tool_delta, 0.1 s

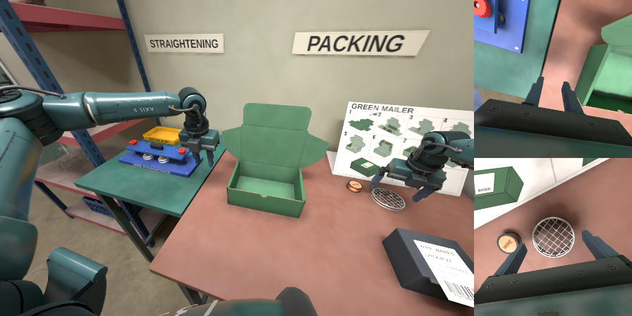R 536 408 372, 8 99 14, 88 0 -47, 109. L -111 328 432, 2 100 10, 97 0 -24, 36. Base. Camera 454, 0 59 81, 100 0 0

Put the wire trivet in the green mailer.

R503499512500500501500 L500500500 B500500500
